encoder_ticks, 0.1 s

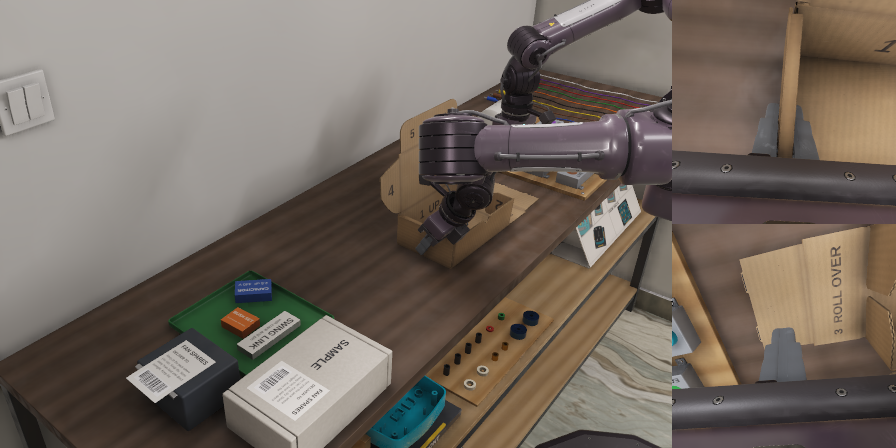R joints 108 40 -126 97 -64 10 -26, 498 -229 90, 0 0 -100, 17 99 0, 0. L joints 87 34 -117 105 -48 -36 -31, 516 106 24, 50 -4 -87, -7 -100 1, 9. Torso joints 749. Base. Camera -77 1151 823, 53 -66 -53, -79 -62 -1
3272,2505,614,3148,1320,2167,1758,0,3040,2431,719,3242,1506,1638,1699,9,749,0,0,2048

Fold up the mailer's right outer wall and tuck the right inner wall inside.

3219,2552,606,3113,1346,2135,1584,0,3025,2429,699,3235,1551,1607,1677,8,747,0,0,2048
